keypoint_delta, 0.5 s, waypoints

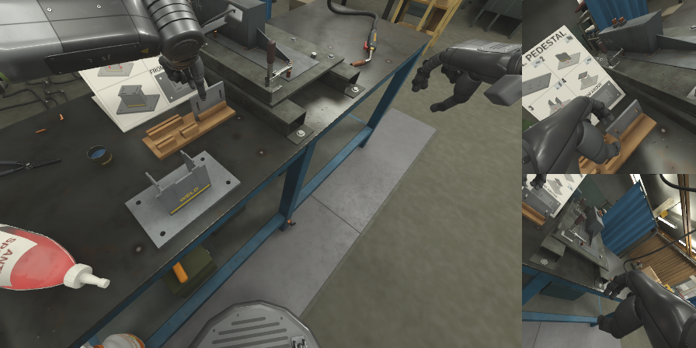R 338 257 372, 8 94 33, -36 -28 89, 36, tips 15 21 124, 24 72 125, 6 72 125, -10 40 66, -21 39 59. L -145 324 477, 8 99 11, 48 6 -88, 36, tips 15 -21 124, 24 -72 125, 6 -72 125, -10 -40 66, -22 -39 59. Base. Head -8 42. Camera 451, 2 82 57, 100 -2 0

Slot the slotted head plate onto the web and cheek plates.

R500500499501502497497500505t500501500i500500500m500499499r500500500l500500500 L506504550527496513494501500t500500500i500500500m500500500r500500500l500500500 B500500500
